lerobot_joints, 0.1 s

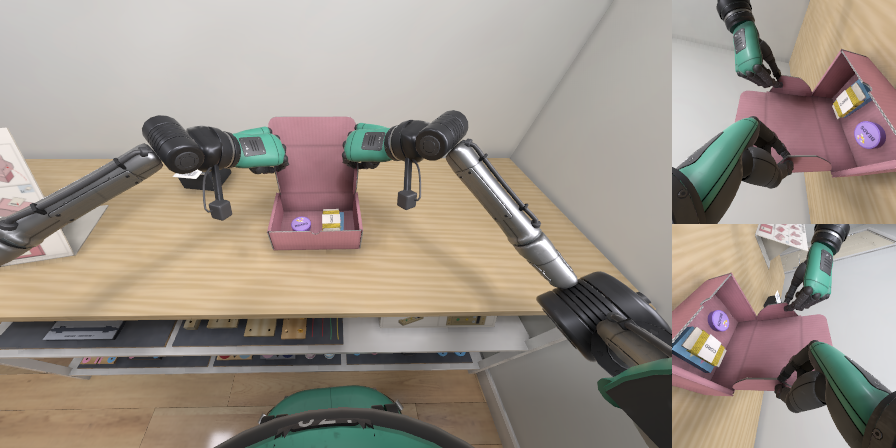R joints 42 35 -31 113 49 -62 -41, 569 -92 188, 65 -4 -76, 26 95 17, 0, tips 15 40 123, 18 52 123, 7 45 63, -10 43 56, -22 42 51. L joints 63 52 -58 113 57 -45 -27, 567 99 187, 65 4 -75, -25 95 -17, 0, tips 15 -39 123, 17 -54 124, 6 -45 63, -10 -43 56, -22 -42 51. Torso joints 283. Base. Head -4 43. Camera 118 -6 486, 67 -6 -74, -8 -100 1
{"right_j1.pos": 42.2, "right_j2.pos": 35.0, "right_j3.pos": -30.6, "right_j4.pos": 112.7, "right_j5.pos": 48.7, "right_j6.pos": -61.8, "right_j7.pos": -40.5, "right_grip.pos": 0, "right_thumb_x.pos": 15.3, "right_thumb_y.pos": 39.8, "right_thumb_z.pos": 122.8, "right_index_x.pos": 18.1, "right_index_y.pos": 52.3, "right_index_z.pos": 123.4, "right_middle_x.pos": 6.7, "right_middle_y.pos": 44.9, "right_middle_z.pos": 62.6, "right_ring_x.pos": -10.1, "right_ring_y.pos": 43.3, "right_ring_z.pos": 56.0, "right_little_x.pos": -22.0, "right_little_y.pos": 41.6, "right_little_z.pos": 51.0, "left_j1.pos": 62.9, "left_j2.pos": 52.4, "left_j3.pos": -57.5, "left_j4.pos": 113.2, "left_j5.pos": 56.6, "left_j6.pos": -45.2, "left_j7.pos": -26.7, "left_grip.pos": 0, "left_thumb_x.pos": 14.8, "left_thumb_y.pos": -39.0, "left_thumb_z.pos": 123.4, "left_index_x.pos": 16.6, "left_index_y.pos": -53.9, "left_index_z.pos": 123.9, "left_middle_x.pos": 6.2, "left_middle_y.pos": -45.0, "left_middle_z.pos": 62.9, "left_ring_x.pos": -10.4, "left_ring_y.pos": -43.5, "left_ring_z.pos": 55.6, "left_little_x.pos": -22.2, "left_little_y.pos": -42.2, "left_little_z.pos": 50.9, "t1.pos": 282.5, "forward.pos": 0.0, "left.pos": 0.0, "turn_left.pos": 0.0, "pan.pos": -4.4, "tilt.pos": 43.2}

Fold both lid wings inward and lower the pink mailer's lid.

{"right_j1.pos": 43.8, "right_j2.pos": 32.8, "right_j3.pos": -33.7, "right_j4.pos": 113.5, "right_j5.pos": 41.6, "right_j6.pos": -64.9, "right_j7.pos": -36.3, "right_grip.pos": 0, "right_thumb_x.pos": 17.7, "right_thumb_y.pos": 52.8, "right_thumb_z.pos": 117.7, "right_index_x.pos": 19.3, "right_index_y.pos": 40.7, "right_index_z.pos": 118.4, "right_middle_x.pos": 6.7, "right_middle_y.pos": 44.9, "right_middle_z.pos": 63.0, "right_ring_x.pos": -10.2, "right_ring_y.pos": 43.6, "right_ring_z.pos": 55.7, "right_little_x.pos": -21.4, "right_little_y.pos": 41.6, "right_little_z.pos": 51.8, "left_j1.pos": 63.5, "left_j2.pos": 49.3, "left_j3.pos": -58.5, "left_j4.pos": 114.1, "left_j5.pos": 48.8, "left_j6.pos": -50.3, "left_j7.pos": -20.4, "left_grip.pos": 0, "left_thumb_x.pos": 16.8, "left_thumb_y.pos": -47.0, "left_thumb_z.pos": 121.4, "left_index_x.pos": 17.6, "left_index_y.pos": -47.9, "left_index_z.pos": 121.9, "left_middle_x.pos": 6.1, "left_middle_y.pos": -45.1, "left_middle_z.pos": 62.9, "left_ring_x.pos": -10.5, "left_ring_y.pos": -43.7, "left_ring_z.pos": 55.3, "left_little_x.pos": -21.6, "left_little_y.pos": -41.8, "left_little_z.pos": 51.3, "t1.pos": 282.4, "forward.pos": 0.0, "left.pos": 0.0, "turn_left.pos": 0.0, "pan.pos": -4.3, "tilt.pos": 43.1}
